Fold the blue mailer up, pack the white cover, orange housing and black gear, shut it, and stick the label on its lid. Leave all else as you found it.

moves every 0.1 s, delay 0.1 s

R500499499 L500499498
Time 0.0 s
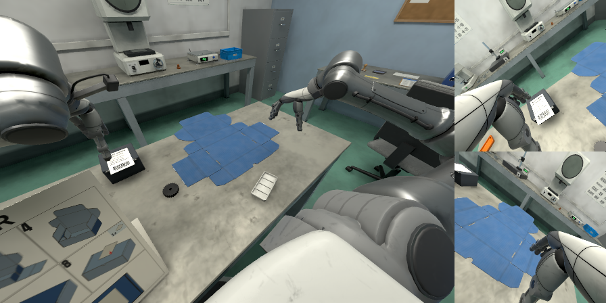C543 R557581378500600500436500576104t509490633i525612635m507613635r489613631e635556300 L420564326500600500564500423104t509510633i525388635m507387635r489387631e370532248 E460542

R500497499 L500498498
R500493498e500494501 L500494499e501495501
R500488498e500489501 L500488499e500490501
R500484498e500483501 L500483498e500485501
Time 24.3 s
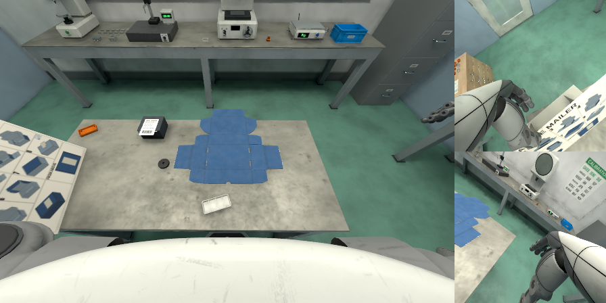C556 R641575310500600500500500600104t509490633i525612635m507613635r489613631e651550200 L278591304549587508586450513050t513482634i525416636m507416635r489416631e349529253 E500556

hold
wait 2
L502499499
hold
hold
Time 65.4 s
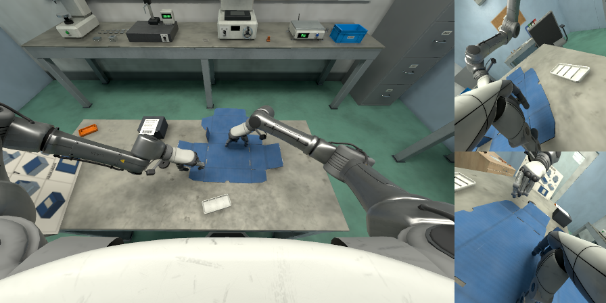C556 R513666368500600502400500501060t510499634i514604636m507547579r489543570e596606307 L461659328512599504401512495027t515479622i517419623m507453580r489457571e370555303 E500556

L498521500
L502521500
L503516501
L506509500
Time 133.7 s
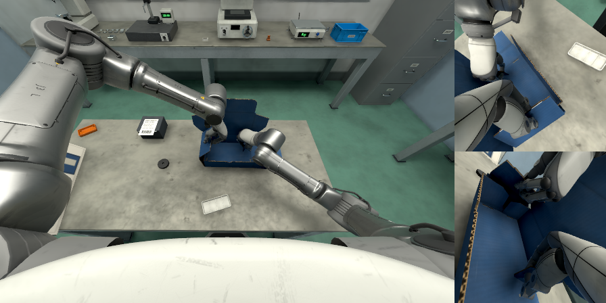C557 R522661364501597525426484565000t517533621i521547620m507548567r489547560e599629274 L478640353436576500424436501000t517459634i525447635m507447635r489453560e420539332 E500556

Rt502527488 Lt500501500i500499500m499500500
Rt502527488 Lm499499500
Rt502527488 Lt500500499i500499500m499499500
Rt502527488
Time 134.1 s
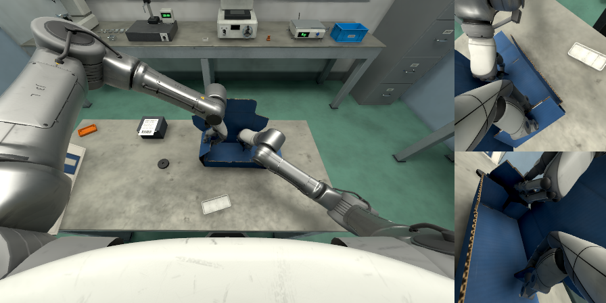C557 R522661364501597525426484565000t517533621i521547620m507548567r489547560e599629274 L478640353436577500423436501001t516462635i525445636m508445636r489453560e420539332 E500556

Rt502527488 Lt500503499i500496500m500496499
Rt502527488 Lt499506500i500489500m500490499r500502505
Rt502527488 Lt498510500i500486501m500488500
Rt502527488 Lt498512500i500487500m499487500r500501506
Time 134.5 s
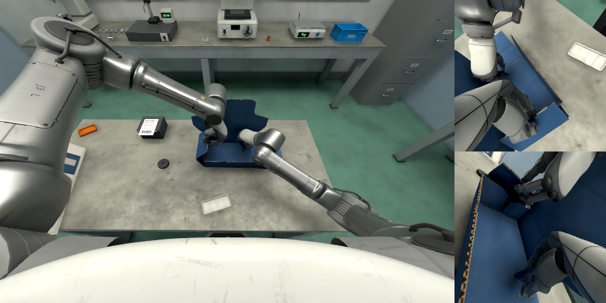C557 R521661364502597525426484565000t517533621i521547620m507549567r489547560e599629274 L478640353436577500423436501013t516467634i525438636m507438635r489455563e420539332 E500556

Rt502527488 Lt498513499i500491499m500490500r500501506
Rt502527488 Li500495499m500494500r500501505
Rt502527488 Lr500501504
Rt502527488 Lt500499500
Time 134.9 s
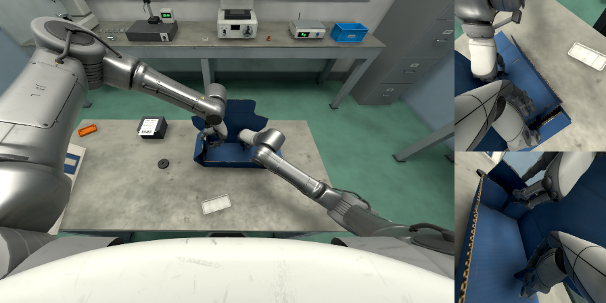C557 R521661364502597525426484565000t517533621i521547620m507549567r489547560e599629274 L478640353436577500423436501038t513481633i525427635m507426635r489456570e420539332 E500556

Rt502527488 Lt501495501
Rt502527488 Lt501494501
Rt502527488 Lt501494501
Rt502527488 Lt501495500
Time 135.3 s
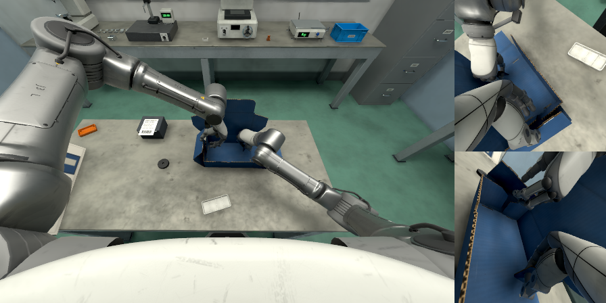C557 R521661364502597525425484565000t517533621i521547620m507549567r489547560e599629274 L478640353436577500423436501035t514478634i525426635m507426635r489456571e420539332 E500556

Rt502527488
R500500499t502527488
Rt502527488 L499496500500500497500
Rt502527488 L497488501500501490500
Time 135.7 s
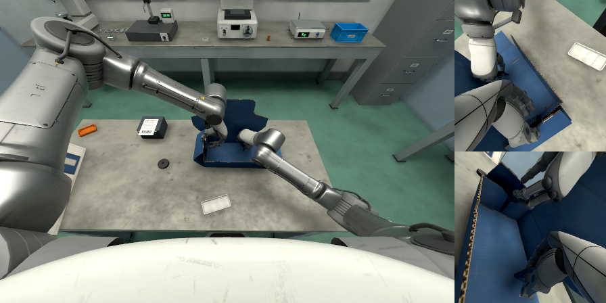C557 R521661364502597525425484565000t517533621i521547620m507549567r489547560e599629274 L478639353436577500423436501032t514475634i525426635m507426635r489456571e420539332 E500556

Rt502527488 L495478501500502485500t500500501
Rt502527488 L495469501500501483500t500501500
Rt502527488 L492470501500500482500t500501500e461488483
Rt502527488 L483481501499500482500t500499499
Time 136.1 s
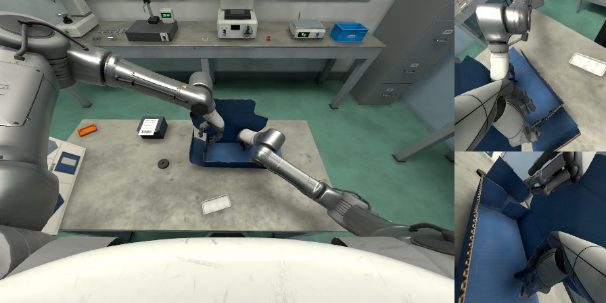C557 R522661364502597525425484565000t517533621i521547620m507549567r489547560e600629274 L478630354454589502411454502032t514474634i525426635m507426635r489456571e407536328 E500556

Rt502527488 L474492501499500482500t500498500
Rt502527488 L469498502499500483500
Rt502527488 L468501502499500483500
Rt502527488 L469503502499499483500
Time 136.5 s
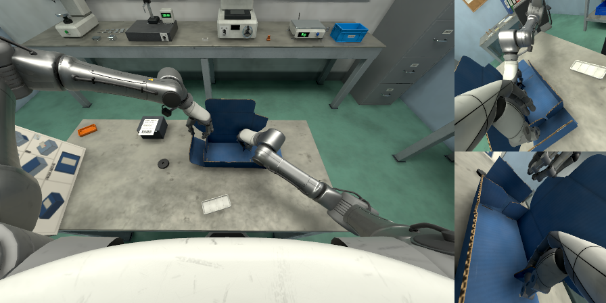C557 R522661364502597525425484565000t517533621i521547620m507549567r489547560e600629274 L469627355476597501403476503031t515473634i525426635m507426635r489456571e388536318 E500556

Rt502527488 L470504502499499483500
Rt502527488 L471507501499499483500
R500501499t502527488 L473510501499499483500
R500504498t502527488 L476514501499498483500
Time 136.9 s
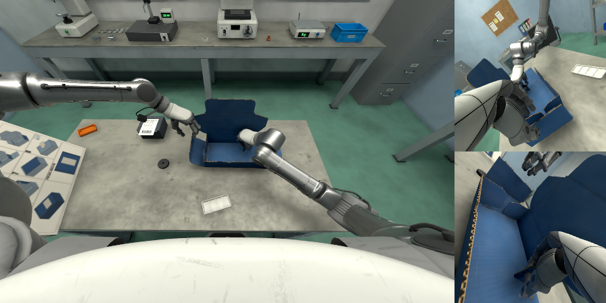C557 R522661364502597525425484565000t517533621i521547620m507549567r489547560e600629274 L456629356505600500400505502030t515472634i525426635m507426635r489456571e373544305 E500556

R501507497t502527488 L479516500498497483500e486533481
R502509497t502527488 L481518500498497483500e490535483
R502512496t502527488 L483519501499498483500e494538485
R502515496t502527489 L486521501499498483500
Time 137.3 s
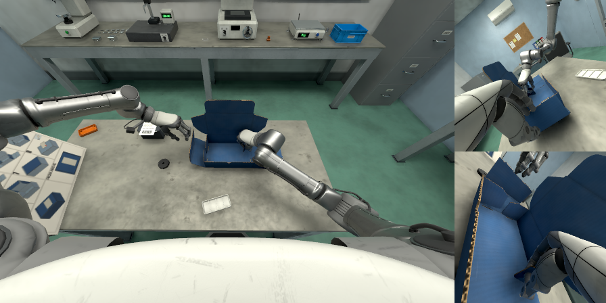C556 R522662365502596526425484565000t517533621i521547620m507549566r489547560e600629274 L448637357530595499405530497030t515472634i525426635m507426635r489456571e365557296 E500556

R501517495t502527489 L489522501498498483500e502548486
Rt502527489 L492524501498499483500e507553486
Rt502527489 L496525500499499483500e513554490
Rt502527489m500499502 L498525500499499483500e518553491
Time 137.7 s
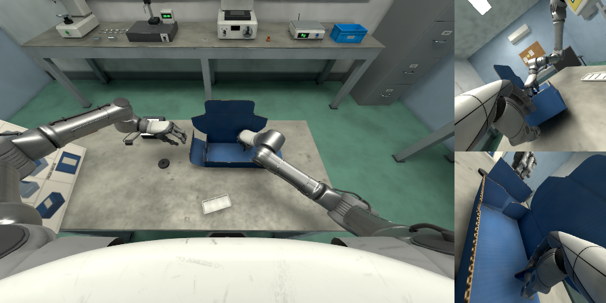C556 R522662365502596526425484564000t517533621i521547620m507550565r489547560e600629274 L444644358551586499414551495030t515472634i525426635m507426635r489456571e365577290 E500556

Rt502527489 L499520499499499486500e518543494
Rt502527489 L500511499499500493500
Rt502527489
Rt502527489
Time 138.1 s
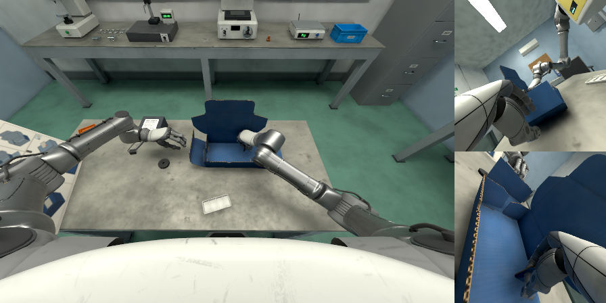C556 R522662365502597526425484564000t517533621i521547620m507550565r489547560e600629274 L443652358567574498426567493030t515472634i525426635m507426635r489456571e371593286 E500556

Rt502527489
R501516496t502527489 L501499500500500500500
Rt502527489 L503500499
Rt502527489 L517504497500499496500e508519494
Rt502527489 L533506495500497491500e518538487
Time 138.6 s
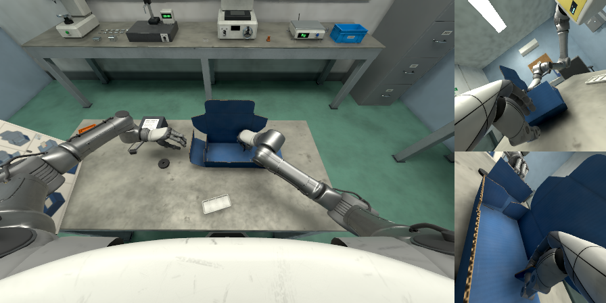C556 R522662365502597526425484564000t517533621i521547620m507550565r489547560e600629274 L444652358567574498426567493030t515472634i525426635m507426635r489456571e371593287 E500556

Rt502527489 L536503496500497489500e522541487
Rt502527489 L530498499500499488500e523533492
Rt502527489 L527495500500500488500e524529495
Rt502527489 L526493500500500489500e523525495
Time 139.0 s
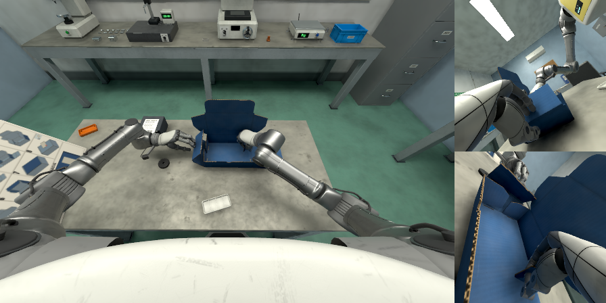C556 R522662365502597526425484564000t517533621i521547620m507550565r489547560e600629275 L457652357578563500437577491030t515472634i525427635m507427635r489456571e380608282 E500556

Rt502527489 L527493500500500493500m500499501e519518498
Rt502527489 L528494499500500496500e513510501
Rt502527489 L527495500500500501500m500499501
Rt502527489 L524497500501500506500
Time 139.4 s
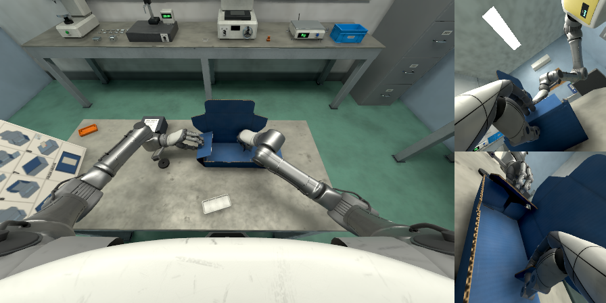C556 R522662365502597526425484564000t517533621i521546620m507550565r489547560e600629274 L467649357584554500446584491030t515473634i525426635m507426635r489456571e387616281 E500556

Rt502527489 L518498500501500512500
Rt502527489 L511499500501501517500
Rt502527489 L509500499501501519500
Rt502527489 L508501499502501519500m500501500
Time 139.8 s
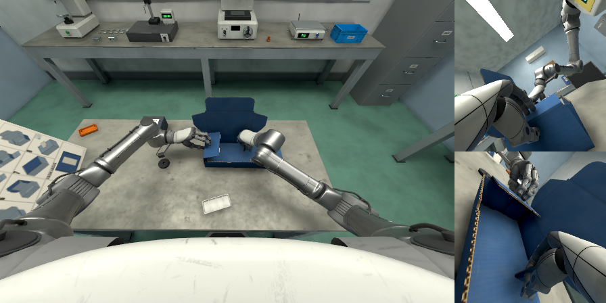C556 R522662365502597526425485564000t517533621i521546620m507550565r489547560e600629275 L475649357574567500433574493033t514475634i525426635m507425635r489456571e384611284 E500556

Rt502527489 L508502499501502519500t501497499e488470519
Rt502527489 L507502500501502519500e491467523
Rt502527489 L507503500501501520500t501496499
Rt502527489 L507504499501501520500t501494499i500501500m500502500
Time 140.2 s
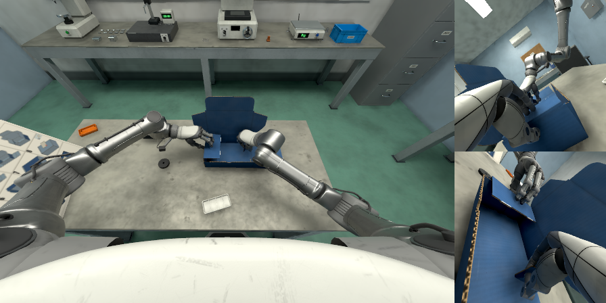C556 R522662365502597526425485564000t517533621i521546620m507550565r489547560e600629275 L476649357553585500415553496033t514475634i525426635m507426635r489456571e379599291 E500556

Rt502527489 L506504499500502519500t501492499i500503500m500503499r500500498
Rt502527489 L506504499500502519500t501492499r500500497
Rt502527489 L506505499500502520500t501492499r500500497
Rt502527489 L506505499500501520500t500492499r500500498
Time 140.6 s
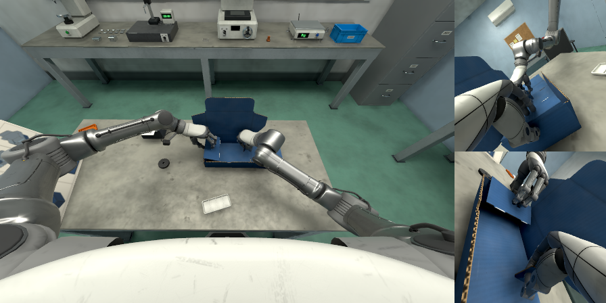C556 R522662365502597526425485564000t517533621i521546620m507550565r489547560e600629275 L477651356528596500404528498030t515474634i525428635m507427634r489456570e379586301 E500556

Rt502527489 L506505499500501520500t500493499r500500498
Rt502527489 L505506499500501520500t500493499i500499500m500500501r500499498
Rt502527489 L504507500500500520500t500492499r500499498
Rt502527489 L504506500500500520500t500492498i500500499r500499498
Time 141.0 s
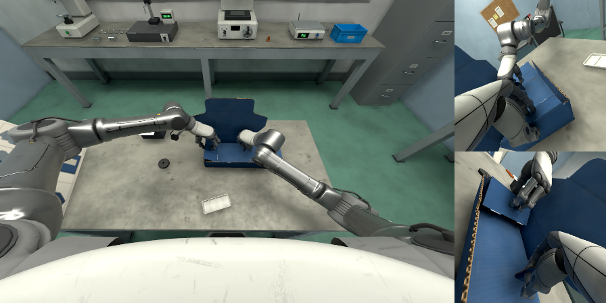C556 R522662365502597526425485564000t517533621i521546620m507550565r489547560e600629275 L478652356499600500400499500029t515474634i525429635m507429634r489456567e385579310 E500556

Rt502527489 L504506500500500520500t500494499m500499501r500499497
Rt502527489 L504506500500500520500t500495499i500499500m500498501
Rt502527489 L503506500499500520500t500493499m500499501r500500499
R501515496t502527489 L502506500499500520500t501488498i500501500m500501501r500500499
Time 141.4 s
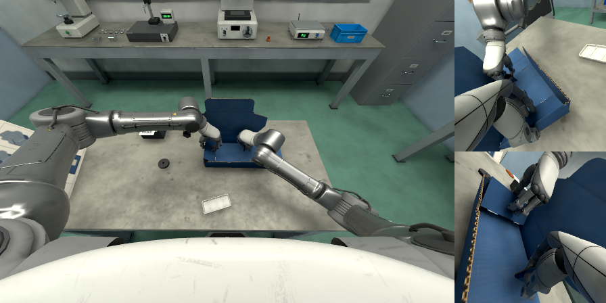C556 R522662365502597526425485564000t517533621i521546620m507550565r489547560e600629275 L478654356471596501404471500030t514475634i525429634m507428634r489455564e394576318 E500556

R501512498t502527489 L501506500500500520500t501486497i500503499m500503500r500500498
R500507500t502527489 L500506500500500521500t501485497r500499498
R500502501t502527489 L499505500500500521500t501485497r500499498
R501498503t502527489 L498505500500500522500t502481496i499504500m500504501
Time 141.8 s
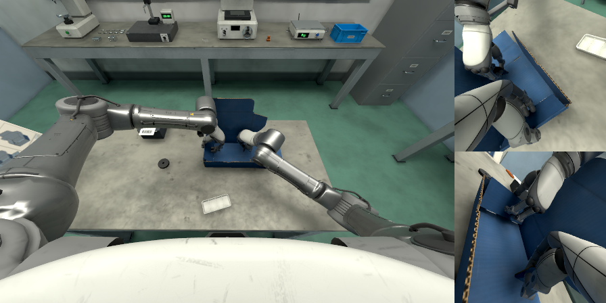C556 R522662365502597525425485564000t517533621i521546620m507550565r489547560e600629275 L478655356447585500415447500033t514478635i525429634m507429633r489454562e407574325 E500556

R501497503t502527489 L496506499500500523500t502476494i499505499m500505500e542495514
R501498502501500501500t502527488 L495506499500500522500t503475494i499506499
Rt502527488 L493506499500500516500t503475494
Rt503528488 Lt503469493i499508499m500507499
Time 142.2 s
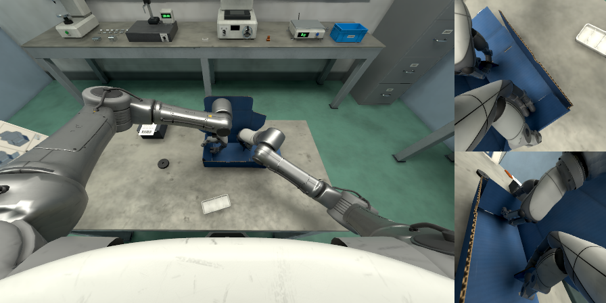C556 R521661365502597525425485565000t517533621i521546621m507549567r489547560e599629275 L477654356426567500433426500038t513482635i525428634m507428633r489454561e421571330 E500556

Rt503528488 Lt504467492i499509498m499508498
Rt503528488 Lt504466491i499510498m499509498
Rt503528488 L493505499499500504500t504465491
Rt503527488 L493503500499501499500t504464490i499511498m500508498r500501501
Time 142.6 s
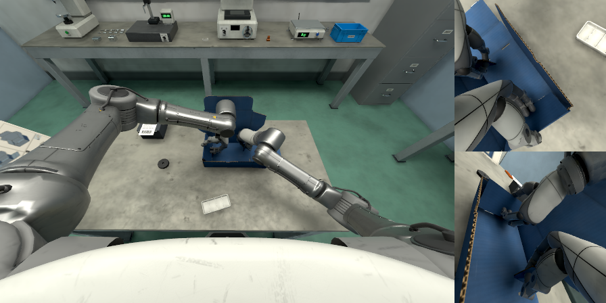C557 R521661365501597525425484564000t517533621i521547621m507549567r489547560e599629275 L478654356424565500435424499038t513482635i525427634m506430633r489454561e423571330 E500556

Rt503527488 L493501501500501492500t504463490i499512498m500508498r500501502
Rt503528488 L492501501500501487500t504463489m500508498
Rt503528488 L492503501499501485500t504463489
Rt503527488 L493504501499500484500t504464489i498511497m500505499
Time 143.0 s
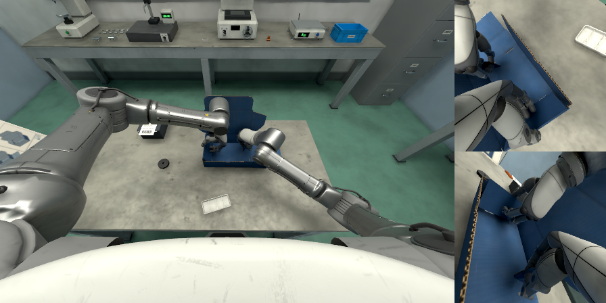C556 R522661365501597525425484564000t517533621i521547621m507549567r489547560e600629275 L477654356433575501425433500030t514478634i525429635m507434632r489455562e415571328 E500556

Rt503527488 L494505500499500483500t504465489i498510496m500506498
Rt503527488 L494506500499500483500t504466489i499509497
Rt503527488 L494507500499500482500t503467488i499508497m499507497
Rt503527488 L494506499500500482500t503467488i499510497m499510497
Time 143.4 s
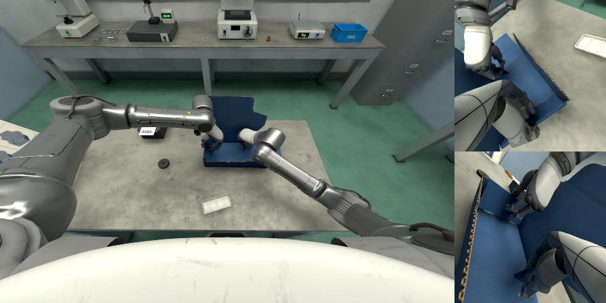C556 R522661365502597525425484564000t517533621i521547621m507549567r489547560e600628275 L477654357455589501411455501020t515471633i524435633m507434631r489455563e402574322 E500556

Rt503527488 L495506499500500482500t503467488i499510497m499511497
Rt503527488 L495507499499500483500t503467488i499511497m499512497r500500499
Rt503527488 L495508499499500484500t503466486i499511496m499513495
Rt503527488 L496509499499500485500t504465485i499511496m499511496r500499499
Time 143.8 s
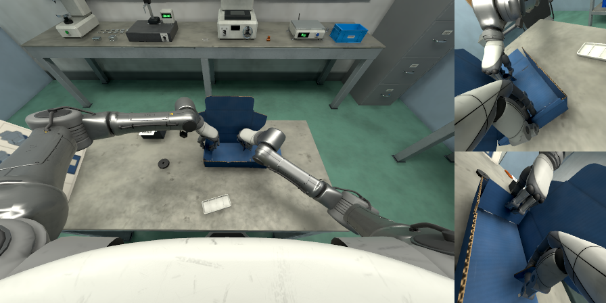C556 R522661365502597525425484565000t517533621i521547621m507549567r489547560e600629275 L476654357481598501402481501014t516467633i524438633m506436632r489455563e390577314 E500556

Rt503527488 L496511500499499487500t504464484m500512495e489510487
Rt503527488 L497515499500499492500t504464484i498512496
Rt503527488 L499519499500500497500t504464483i498512495
Rt503527488 L500521498499500503500t504464483i498513495m499513494r500500499
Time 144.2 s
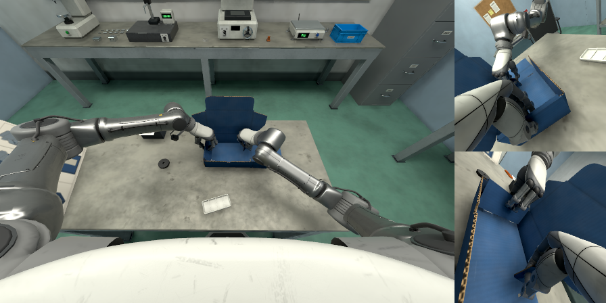C556 R522661366502597525425484564000t517533621i521547621m507549567r489547560e600629275 L475655357500600501400500501011t516464632i525438633m507437632r489454562e384580309 E500556

Rt503527488i506479480 L500521498498500507500t504463482
Rt503527488 L500521499498500507500t505462481
Rt503527488 Lt505462481i498512495
Rt503527488 L498520498t505461481
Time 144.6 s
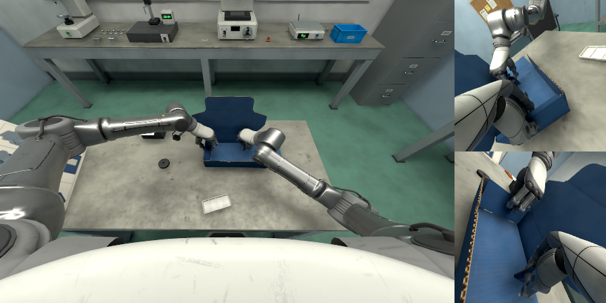C556 R522661366502597526425484564000t517533622i521547621m507549567r489547560e600629276 L475656358494600501400494501010t516465632i525440632m507438630r489454561e386580311 E500556

Rt503527488 Lt505461481i498511496
Rt502522491i505482484 Lt505461481
Rt501509498i502493495 Lt505461481
Rt500499500i500500501 Lt505461481
Ri500501500 Lt505461481
Rt500499500 Lt505461481
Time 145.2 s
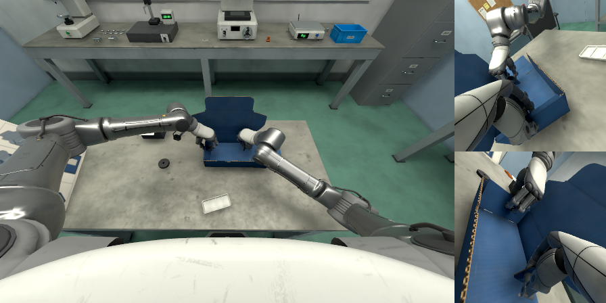C556 R522661366501597526425484564000t517532622i521547621m507549567r489547560e600629276 L475656358494600501400494501010t516465632i525440631m507438630r489454561e386580312 E500556

Rt500499500i500501500 Lt505461481
Rt500498500i500502501 Lt505461481
Rt499493500i498509502m500500502r500499503 Lt505461481
Rt498488500i497517502m500496506r500499505 Lt505461481
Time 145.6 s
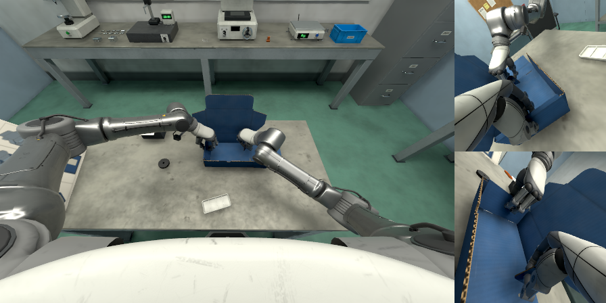C556 R522661366501597526425484564002t516530622i521548621m507549567r489547560e600629276 L475656358494600501400494501010t516465632i525440631m507438630r489454561e386580312 E500556

Rt498486500i497521501m499499509r500499506 Lt505461481
Rt499493501i498516501m499500513r500499506 Lt505461481
Rm499501508r500498505 Lt505461481
Rt500502500i499504500m500500503 Lt505461481
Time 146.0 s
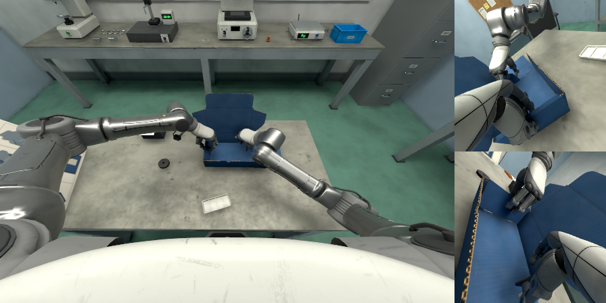C556 R522661366501597526425484565025t514517622i518570623m507547576r489546566e600629276 L475656358494600501400494501010t516465632i525440631m507438630r489454561e386580312 E500556

Rt501503500m500500501r500498505 Lt505461481
Rr500499505 Lt505461481
Lt505461481
Rr500500505 Lt505461481
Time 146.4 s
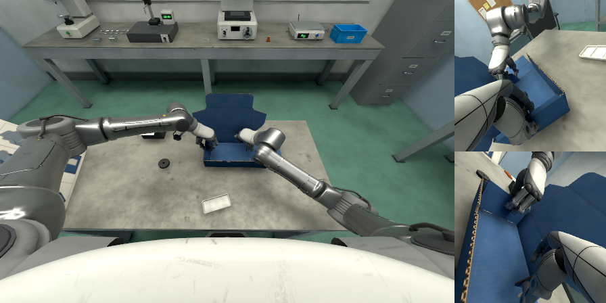C556 R522661366501597526425484564025t514519623i517574623m507547580r489543569e600629276 L475656358494600501400494501010t516465632i525440631m507438630r489454561e386580312 E500556

Rt500502499 Lt505461481
Rr500500505 Lt505461481
Lt505461481
Rt500501500 Lt505461481
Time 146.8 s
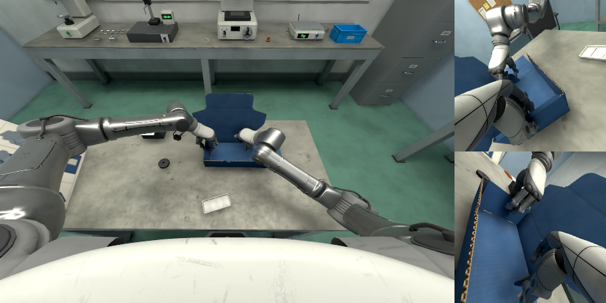C556 R522660366502596526425484564024t515520622i517574623m506547580r490543571e600629276 L475656358494600501400494501010t516465632i525440631m507438630r489454561e386580312 E500556

Lt505461481
Lt505461481
Rr499501504 Lt505461481
Lt505461481
Lt505461481
Rr500500503 Lt505461481
Lt505461481
Rr500500502 Lt505461481
Lt505461481
Lt505461481
Rt500500501r501500502 Lt505461481
Lt505461481
Lt505461481
Lt505461481
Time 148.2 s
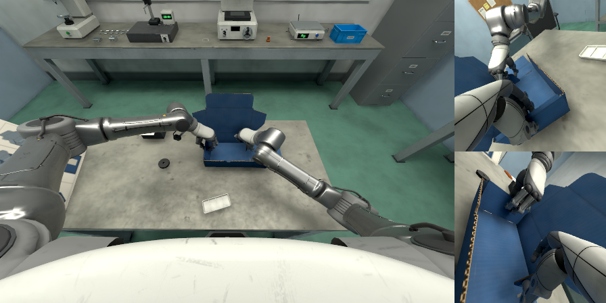C556 R522660366502596526425484564024t515520623i517574623m506547580r490543571e600629276 L475656358494600501400494501010t516465632i525440631m507438630r489454561e386580312 E500556

Rt500500499 Lt505461481
Lt505461481
Lt505461481
Lt505461481
Lt505461481
Lt505461481
Rr499499502 Lt505461481
Lt505461481
Lt505461481
Rr500500502 Lt505461481
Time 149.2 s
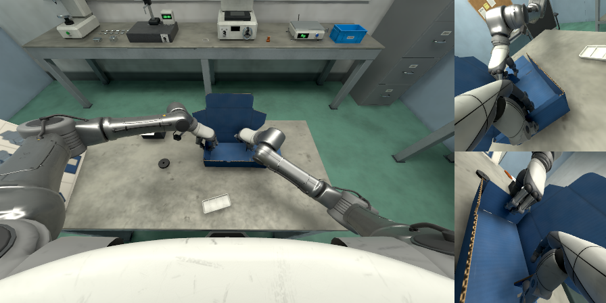C556 R522660366502597526425484564025t515520622i517574623m506547580r489543571e600629276 L475656358494600501400494501009t516465632i525440631m507438630r489454561e386580312 E500556

Rt500501500 Lt505461481
Lt505461481
Lt505461481
Rt500502500 Lt505461481
Lt505461481
Rr501500502 Lt505461481
Lt505461481
Lt505461481
Lt505461481
R501502501 Lt505461481
R501489501 Lt505461481
R501472501t500502500r499500502 Lt505461481
R500462501500500500500r499501500 Lt505461481
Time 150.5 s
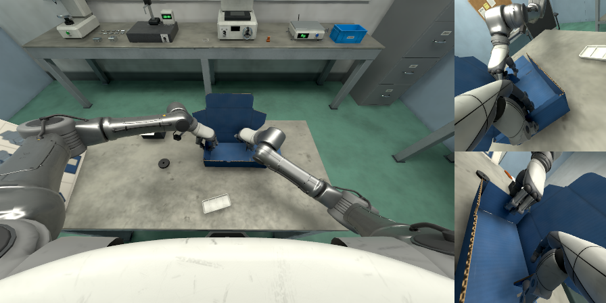C556 R522659366501597526425484564024t515520622i517574623m506547580r490543572e600628277 L475656358494600501400494501009t516465632i525440631m507438630r489454561e386580312 E500556

R498463499r500501499 Lt505461481
R488474490497505501500t500499500 Lt505461481
R477487478495511502500t500499500r500500499 Lt505461481
R471492472495514503500t500501500 Lt505461481
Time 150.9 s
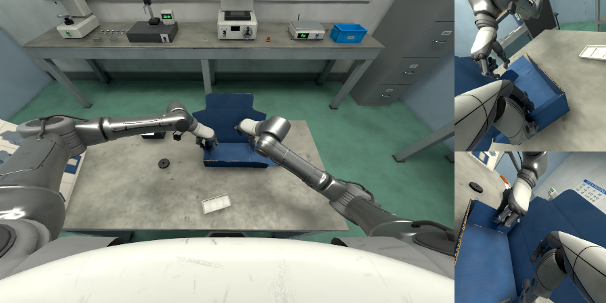C556 R520644364501597525427484567023t515521622i517574623m506547580r489544572e600625281 L475656358494600501400494501009t516465632i525440631m507439630r489454561e386580311 E500556

R470494471495515503500t500502500 Lt505461481
R469495472495515504500t500503500 Lt505461481
R467495474496515504500t500503500 Lt505461481
R465497481499514505500t500503500e459513492 Lt505461481
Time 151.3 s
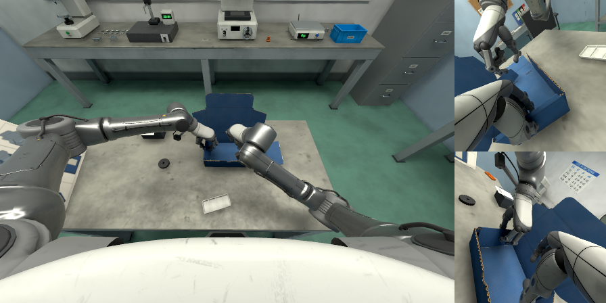C556 R507641351500598517444486582022t515522622i517574623m506547580r489544571e584634277 L475656358494600501400494501009t516465632i525440631m507438630r489454561e386580312 E500556

R461500487503513506500t500503500e470506499 Lt505461481
R460502492505513506500t500503500e478500507 Lt505461481
R462502495506512506500t500503500e481497512 Lt505461481
R476501497504507504500e488498508 Lt505461481
